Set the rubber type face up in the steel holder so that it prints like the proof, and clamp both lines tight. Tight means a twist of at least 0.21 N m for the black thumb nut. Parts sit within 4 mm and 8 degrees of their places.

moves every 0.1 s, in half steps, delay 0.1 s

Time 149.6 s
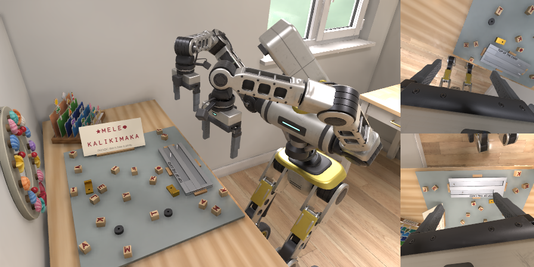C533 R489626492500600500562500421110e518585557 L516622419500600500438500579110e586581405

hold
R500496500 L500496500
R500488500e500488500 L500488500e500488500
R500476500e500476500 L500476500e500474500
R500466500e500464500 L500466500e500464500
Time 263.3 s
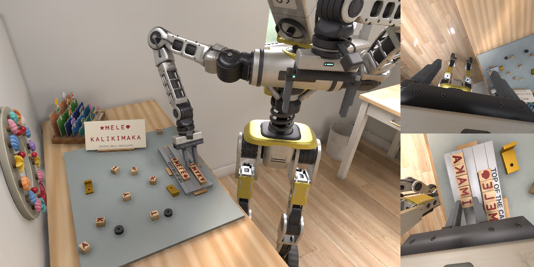C533 R495683470516593467410500456025e465576530 L564576387500600500401500516110e625535423

hold
hold
R500502500500500500513
hold
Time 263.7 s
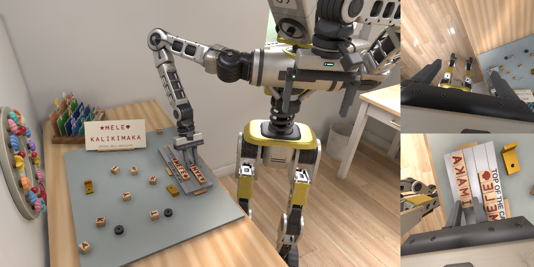C533 R495683470516593466410499456025e464577530 L564576387500600500401500516110e625535423

hold
hold
R500498500
R500488500
R500474498
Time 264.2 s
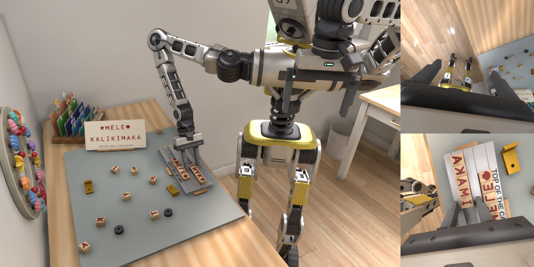C533 R495683470516593466410499456038e464577530 L564576387500600500401500516110e625535423

R493470493500502500500
R483474485500502500503
R466482470502504500500
R449492457502506500500
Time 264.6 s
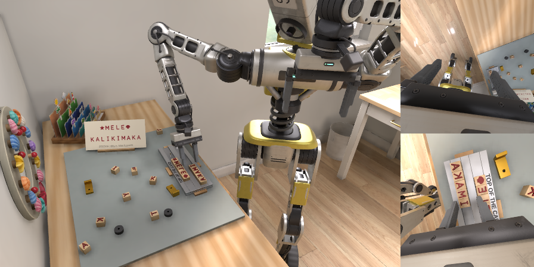C533 R492677468516593466410500457041e465572529 L564576387500600500401500516110e625535423

R438498443502508500500
R430500434500510502500
R426500433500510502500
R424500435502510502500
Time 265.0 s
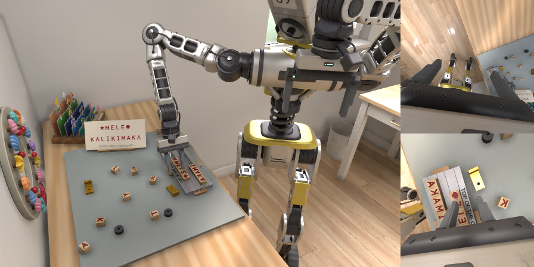C533 R478677455513593467407500463041e461571521 L564576387500600500401500516110e625535423

R426498433502510500500
R426498433502510500500
R426500435500510502500
R426500435500510502500
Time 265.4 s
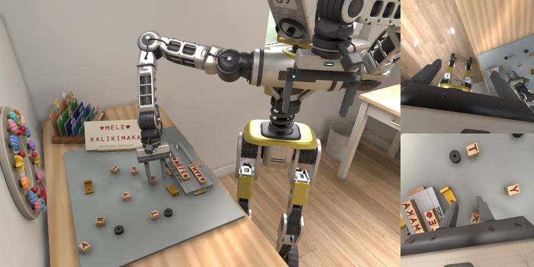C533 R462677440511594468405500470041e457577514 L564576387500600500401500516110e625535423

R426500435502510502500
R426500433502508502500
R426500433502508502500
R426500435502510502500
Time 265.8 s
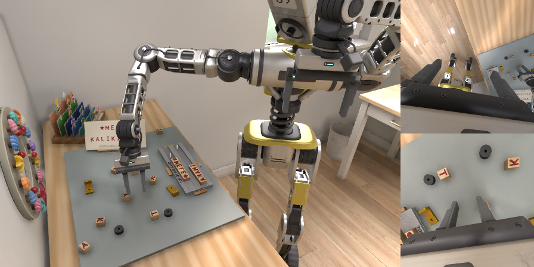C533 R446677426508595468403500476041e454585505 L564576387500600500401500516110e625535423

R426500435500510502500
R427500437500510502500
R431500440500510502500
R441504448502508502500
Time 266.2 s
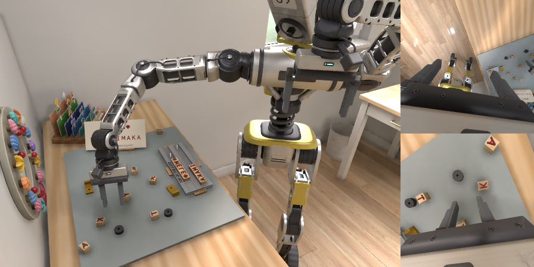C533 R431677412506595469402500483041e454595492 L564576387500600500401500516110e625535423

R459510465
R473516479500504502500
R486514490
R493510497
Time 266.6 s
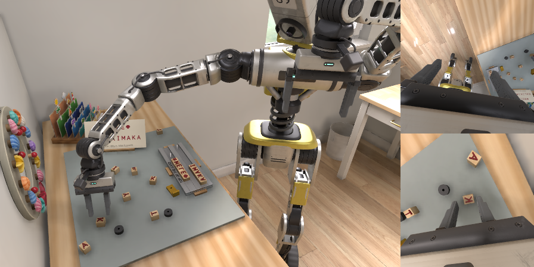C533 R423679405505595470401500486041e456602480 L564576387500600500401500516110e625535423

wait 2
R500500500
hold
R500502500
R500514500e501498494
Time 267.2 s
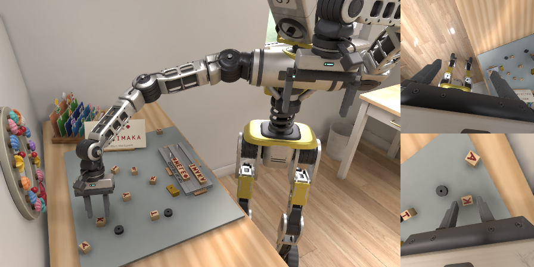C533 R423680405504595470401500486041e456603479 L564576387500600500401500516110e625535423

R500526500
R500524500
R502520502
R502512500
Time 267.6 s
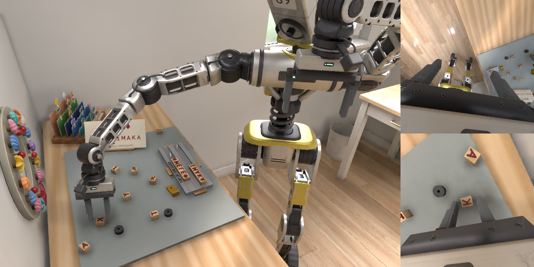C533 R423684405504595470401500487041e456604478 L564576387500600500401500516110e625535423

hold
hold
R498500500500500500460
hold
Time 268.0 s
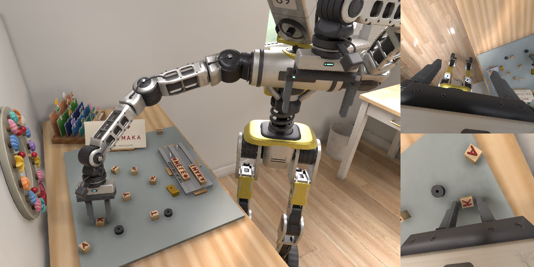C533 R423686405504595470401500486041e457605477 L564576387500600500401500516110e625535423

hold
hold
R500498500
R500480500
R502460502
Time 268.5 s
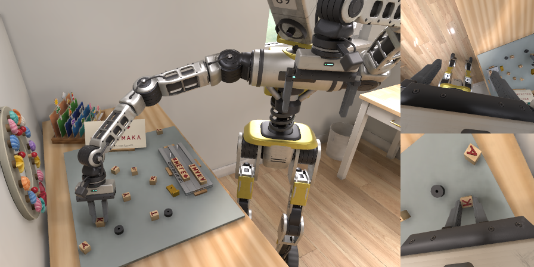C533 R423686405504595470401500486025e457605477 L564576387500600500401500516110e625535423

R508454509500498500500
R518460517
R533472532500496500500
R546488550500494500500
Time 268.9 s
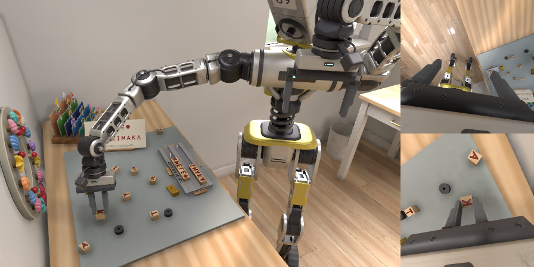C533 R424677406504595470401500486025e455600483 L564576387500600500401500516110e625535423

R559498564500492498500
R569500570500490498500
R571500572500490498500
R571500574502490498500
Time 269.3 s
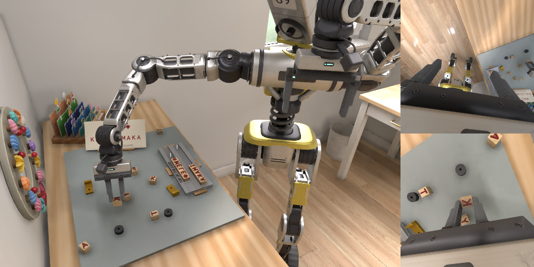C533 R436675419505595470402499480025e453591498 L564576387500600500401500516110e625535423

R571500574502490498500
R571500572500490500500
R571502574500490500500
R571502574500490498500
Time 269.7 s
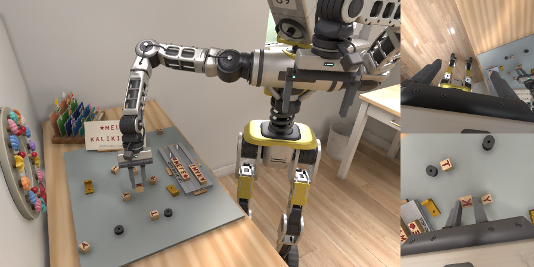C533 R452675435508595470404499473025e456581510 L564576387500600500401500516110e625535423

R571500572502492498500e519464543
R571500572502492500500e520464541
R571500572500490500500
R571502574500490500500
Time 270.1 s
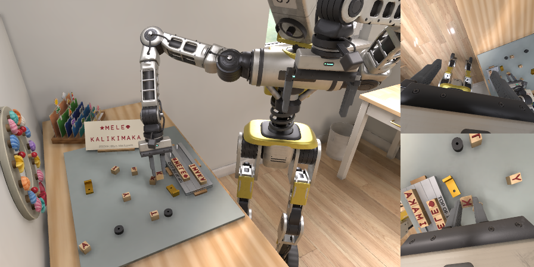C533 R467675451510595471406499467025e460573519 L564576387500600500401500516110e625535423

R571500572500490498500
R569502572500490498500
R562504568502492500500
R553504555502494500500
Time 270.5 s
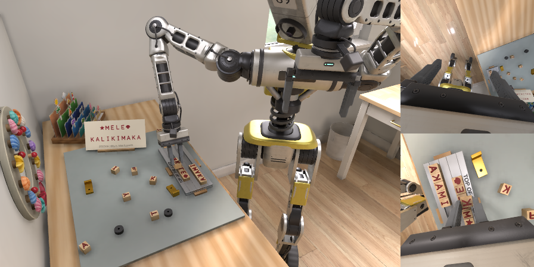C533 R482675467512595471408500460025e465566525 L564576387500600500401500516110e625535423

R538510539500494500500
R523516524
R512520512
R505520505
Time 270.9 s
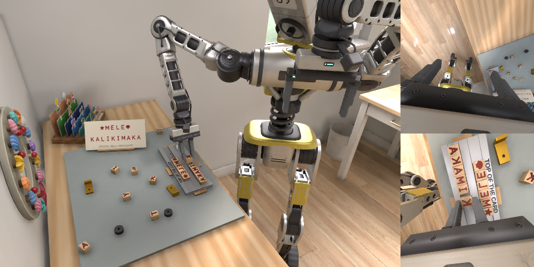C533 R491677476513595472410500457025e468567532 L564576387500600500401500516110e625535423

R500516502
hold
R500502500
R500502500
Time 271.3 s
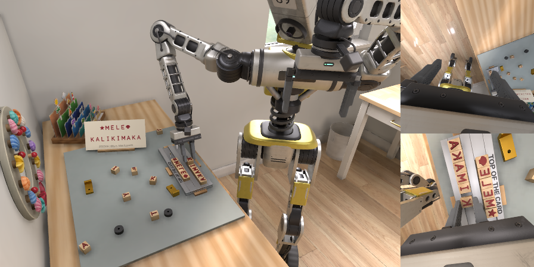C533 R492680477513595472410500457025e467570532 L564576387500600500401500516110e625535423

hold
hold
R500502498
R499506496
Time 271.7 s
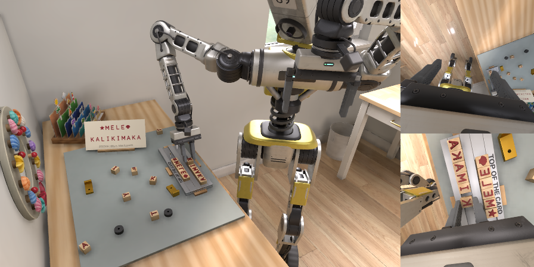C533 R492681477513595472410500457025e467571532 L564576387500600500401500516110e625535423

R501510494
R503512493
R503510493
R503508495
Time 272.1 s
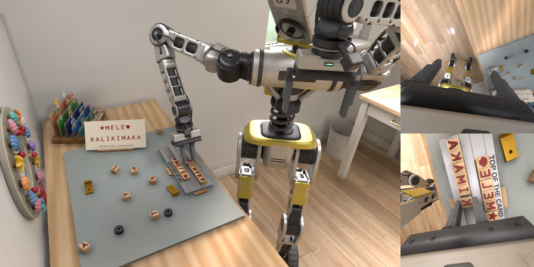C533 R492683476513595472410500457025e466573531 L564576387500600500401500516110e625535423

hold
hold
R500502500502500500513
hold
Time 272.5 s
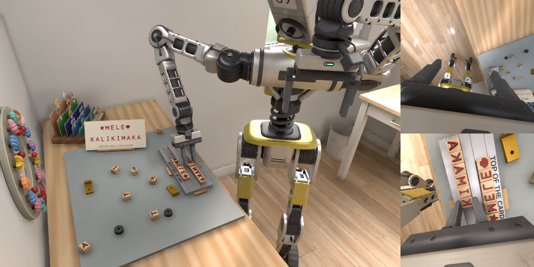C533 R492683475513595472410500456025e466575531 L564576387500600500401500516110e625535423

R500502500500500500500
R500500500
R500496500
R500486500
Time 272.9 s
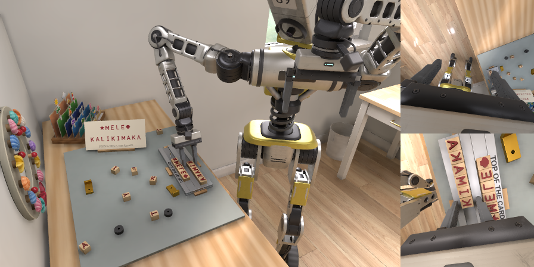C533 R492684475513595472410500456038e465575531 L564576387500600500401500516110e625535423

R498476500
R489470498500508500500
R477472496500522500503
R456482492502544500500
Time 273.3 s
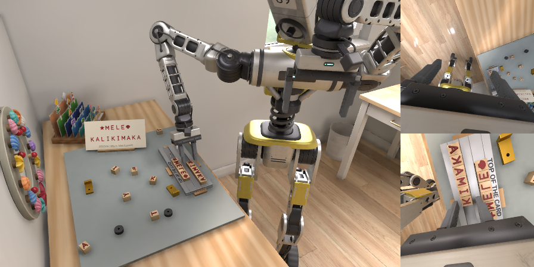C533 R491679475513595472409500459038e467570532 L564576387500600500401500516110e625535423

R433492491502564500500
R414498488502578502500
R404500490502588502503
R400500491502594500500
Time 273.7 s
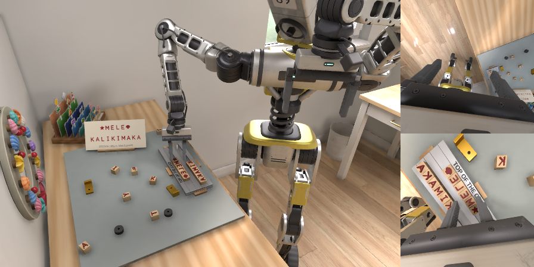C533 R478677473500596471400500501040e471572538 L564576387500600500401500516110e625535423

R400500491502594500500
R402500490502594500500
R403500492502594498500
R403500492502594498500e474540472
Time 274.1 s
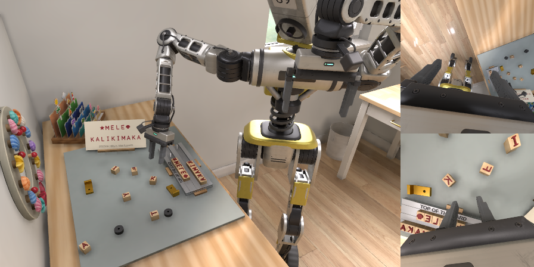C533 R456677471482596479425500566041e471581540 L564576387500600500401500516110e625535423

R405500494502594500500e470538463
R407500493502594500500e466526452
R409500493500592498500e467520447
R417500494500584498500e469516445
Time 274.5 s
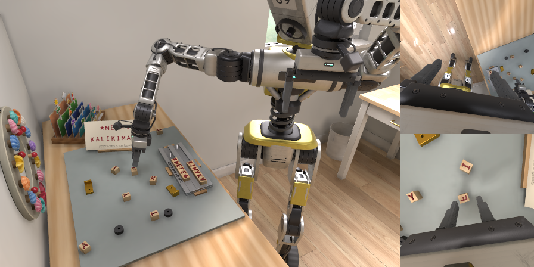C533 R436677469475597497486500599041e465589533 L564577387500600500401500516110e625535423

R432504495500572500500
R453510497500550500500
R471516497500530500500
R484514499500516500500
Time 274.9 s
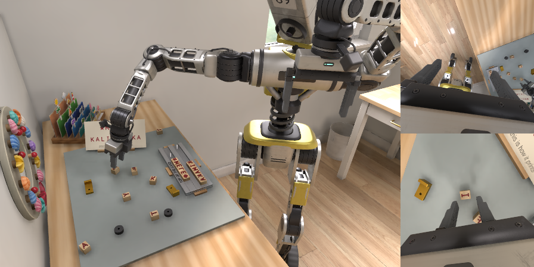C533 R421678468478597509538500593041e459591521 L564576387500600500401500516110e625535423

R494510499
hold
R500502500500500500500
R500500500
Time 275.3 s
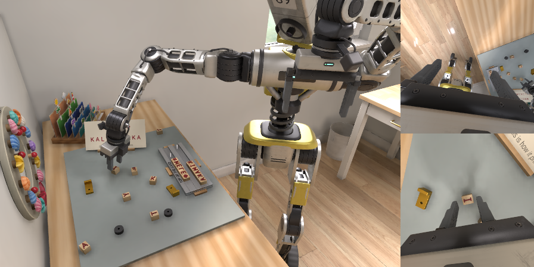C533 R419680468478597511545500589041e458591518 L564576387500600500401500516110e625535423

hold
R500502500
R500512502
R498524502500498500500
R498526500
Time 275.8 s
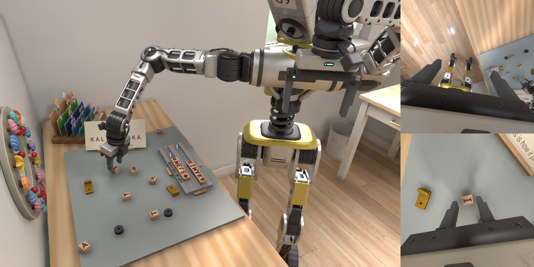C533 R419681468479597511545500589041e458591518 L564576387500600500401500516110e625535423

R500520500
R500512500
R500506500500500500460
hold
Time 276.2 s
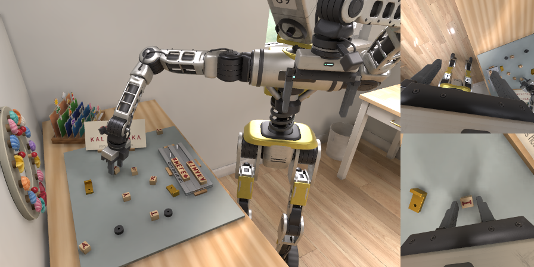C533 R419686468478597511544500590041e457591515 L564576387500600500401500516110e625535423

hold
hold
R500496500
R500480500
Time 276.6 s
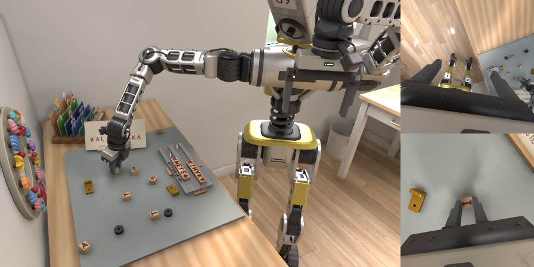C533 R419686468478597511544500590025e457591515 L564576387500600500401500516110e625535423

R502462500
R509454502500490500500
R519458504500478500500
R540474507500458500500
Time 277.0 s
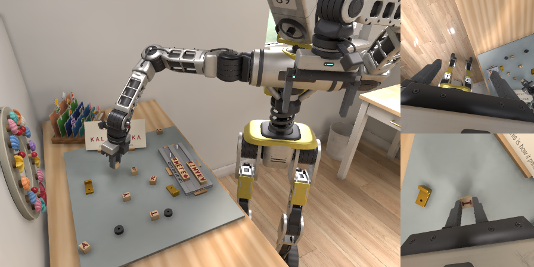C533 R420678469478597510539500592025e459590520 L564576387500600500401500516110e625535423

R559488509500438500500
R576496512500422500500
R587500516500412500500
R591500515500406500500e539476556
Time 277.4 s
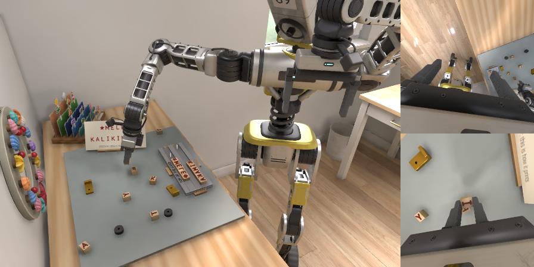C533 R434675471476597498491500600025e464588531 L564576387500600500401500516110e625535423

R591500515500406498500e538472548
R591502515500406498500e534466538
R593502517500406500500
R593500517500406500500
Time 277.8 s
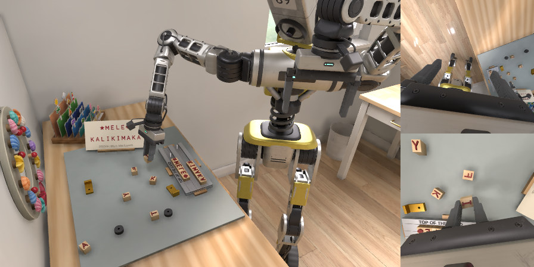C533 R453675474483597483428500570025e472581541 L564576387500600500401500516110e625535423

R593500519500406500500
R593500519500406500500
R593502519502408500500
R585502518502416498500
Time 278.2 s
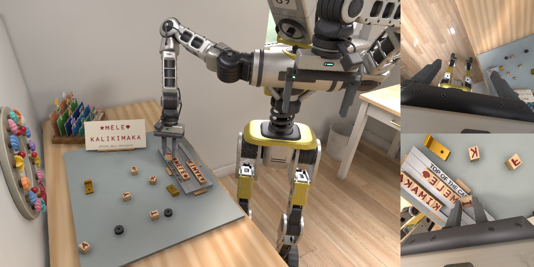C533 R474675478497597476400499507025e475570542 L564576387500600500401500516110e625535423

R572504517500428498500
R551510513500448500500
R532516508500468500500
R515520503502484500500
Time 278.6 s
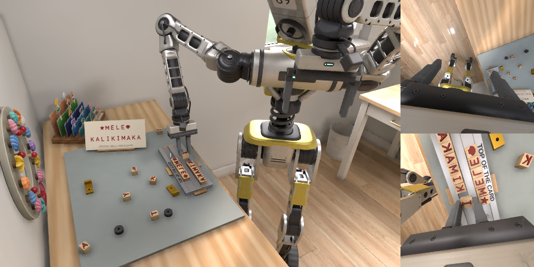C533 R488677482509597478408500460025e472565536 L564576387500600500401500516110e625535423

R506520501
R502516500500498500500
R500508500
hold
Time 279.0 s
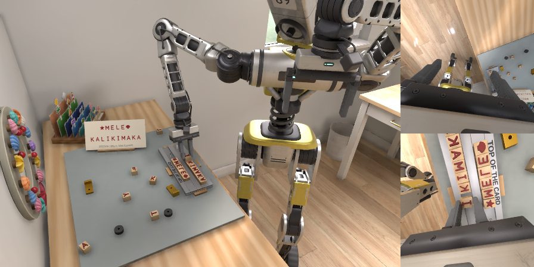C533 R489680482511597478410500456025e470569535 L564576387500600500401500516110e625535423

hold
R500504498
R501508496500502500500
R503510493
R503512493
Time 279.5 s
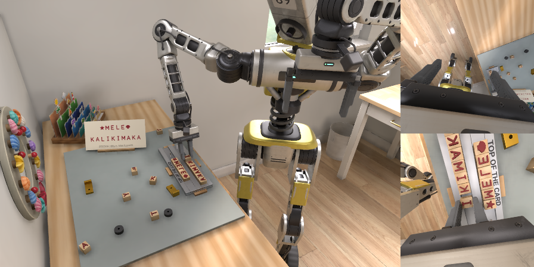C533 R489681481511597478410500456025e469571534 L564576387500600500401500516110e625535423

R503512495
R501508496
R502504498
R502500498
